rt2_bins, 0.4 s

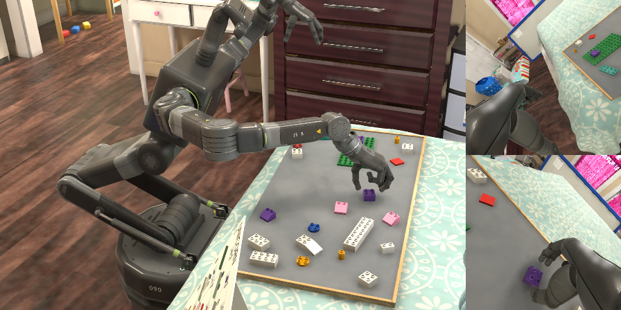R 724 -239 55, 0 0 -100, 96 27 0, 48, tips 15 15 124, 24 78 125, 6 78 126, -10 40 66, -21 39 60. L 385 331 261, 0 0 -100, -100 0 0, 96, tips 15 12 123, 21 -106 124, 4 -106 125, -13 -107 122, -28 -104 102. Base. Camera 906 -1732 1000, -32 81 -49, 94 34 -5

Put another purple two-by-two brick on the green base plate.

0 128 130 128 128 128 128 128 128 128 128 128 128 128 128 128 128 128 128 128 128 128 128 128 128 128 128 128 128 0 128 128 128 128 128 128 128 128 128 128 128 128 128 128 128 128 128 128
